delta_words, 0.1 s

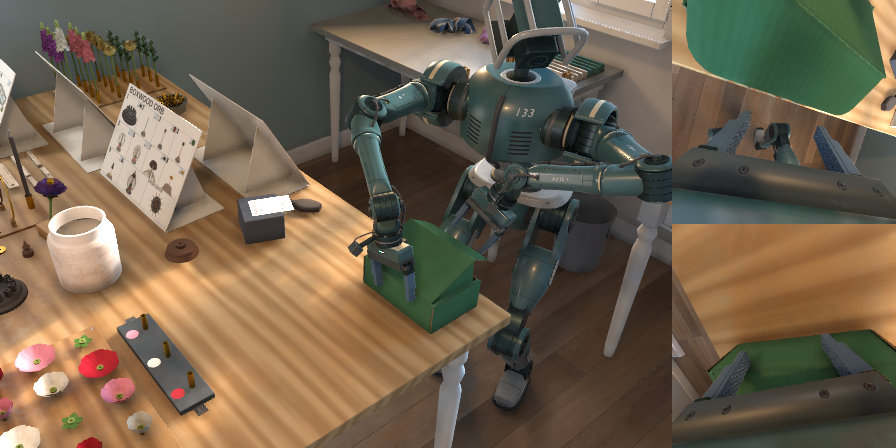R 136 1041 1227, 14 98 -17, -61 22 76, 99. L 332 1007 1387, -46 88 7, -63 -38 68, 88. Base. Camera 1109, 0 57 82, 100 0 0

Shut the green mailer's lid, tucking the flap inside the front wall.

R right 0 tipaway 0 L down 1 tipaway 0 B500500500
